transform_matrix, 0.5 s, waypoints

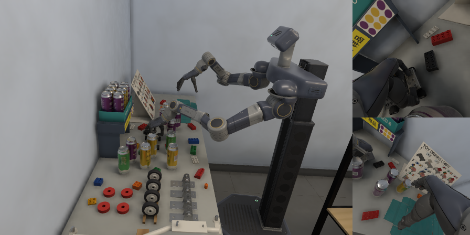R 518 -222 1067, 0 0 -100, 100 0 0, 96, tips 15 -12 123, 21 106 124, 4 106 125, -13 107 122, -28 104 102. L 686 42 854, 3 0 -100, -100 -3 -3, 20, tips 17 -23 106, 17 -70 107, 6 -45 63, -10 -43 56, -22 -42 51. Base. Camera 498 1310 1568, 5 -91 -42, -99 -8 6
right matrix: 0.001 1.000 -0.002 0.518 1.000 -0.001 0.001 -0.222 0.001 -0.002 -1.000 1.067; gripper: 0.096; thumb: 0.015 -0.012 0.123; index: 0.021 0.106 0.124; middle: 0.004 0.106 0.125; ring: -0.013 0.107 0.122; little: -0.028 0.104 0.102
left matrix: 0.029 -0.999 0.031 0.686 -1.000 -0.029 -0.001 0.042 0.002 -0.031 -1.000 0.854; gripper: 0.020; thumb: 0.017 -0.023 0.106; index: 0.017 -0.070 0.107; middle: 0.006 -0.045 0.063; ring: -0.010 -0.043 0.056; little: -0.022 -0.042 0.051
base: 0.000 0.000 0.000

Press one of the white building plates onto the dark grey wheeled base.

right matrix: 0.001 1.000 -0.002 0.519 1.000 -0.001 0.000 -0.222 0.000 -0.002 -1.000 1.066
left matrix: 0.030 -0.999 0.032 0.687 -1.000 -0.030 0.000 0.042 0.001 -0.032 -0.999 0.859; gripper: 0.024; thumb: 0.017 -0.020 0.106; index: 0.017 -0.073 0.108; little: -0.021 -0.042 0.051
